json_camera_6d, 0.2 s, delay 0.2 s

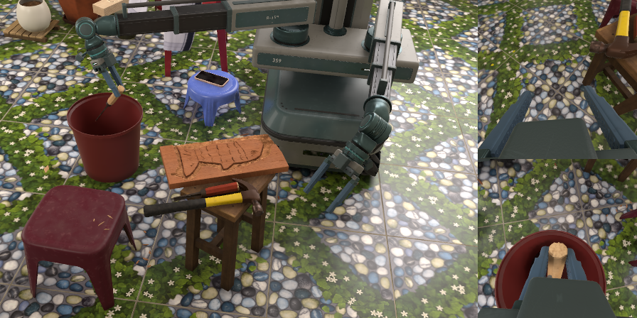R -414 -236 1873, 36 80 47, -37 59 -72, 24. L 216 107 1455, -60 79 13, -59 -55 60, 80. Camera 1424, 5 -76 -65
{"right": {"position": [-0.414, -0.236, 1.873], "rotation": [0.858, -0.086, -0.506, -0.367, 0.587, -0.722], "gripper": 0.024}, "left": {"position": [0.216, 0.107, 1.455], "rotation": [-0.545, -0.276, -0.792, -0.589, -0.546, 0.596], "gripper": 0.080}}

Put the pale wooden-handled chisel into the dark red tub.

{"right": {"position": [-0.417, -0.202, 1.903], "rotation": [0.853, -0.097, -0.513, -0.367, 0.587, -0.722], "gripper": 0.000}, "left": {"position": [0.215, 0.142, 1.484], "rotation": [-0.535, -0.289, -0.794, -0.589, -0.546, 0.596], "gripper": 0.080}}
